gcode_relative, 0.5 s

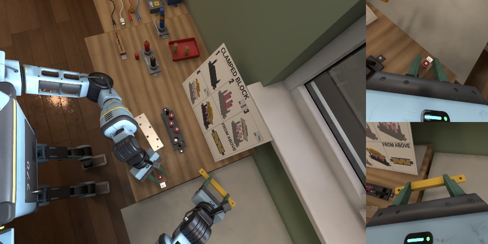R 722 -226 142, 63 41 -66, 54 -84 0, 79. L 517 -139 90, 44 -53 -72, -77 -63 0, 32. Base. Camera 517 -154 919, 16 26 -95, 97 -21 11

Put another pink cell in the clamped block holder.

T1 G91 G1 X0.0 Y0.0 Z0.0 A0.0 B0.0 C0.0 S68.8
T2 G91 G1 X-0.8 Y0.4 Z-19.8 A-0.3 B0.4 C0.0 S31.6
